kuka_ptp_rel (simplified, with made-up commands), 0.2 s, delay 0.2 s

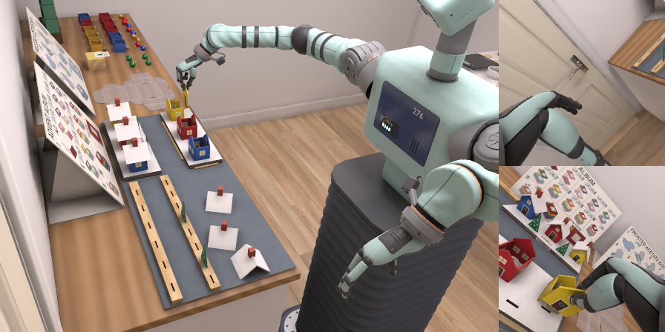R joints -8 80 11 71 111 -56 -7, 395 -677 137, 7 0 -100, 99 -12 7, 0, tips 13 34 104, 14 45 106, 5 38 54. L joints 70 104 -55 133 99 -74 77, 405 314 285, 0 0 -100, -100 0 0, 81, tips 13 10 103, 18 -89 104, 3 -90 105. Torso joints 316. Base. Camera 813 634 849, -37 -70 -60, -91 41 8

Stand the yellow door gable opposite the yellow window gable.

R: PTP_REL {A1 0.97, A2 -0.82, A3 -0.76, A4 -0.70, A5 -0.59, A6 0.28, A7 -0.57}
L: PTP_REL {A1 0.04, A2 0.09, A3 0.04, A4 0.10, A5 0.05, A6 -0.02, A7 0.05}
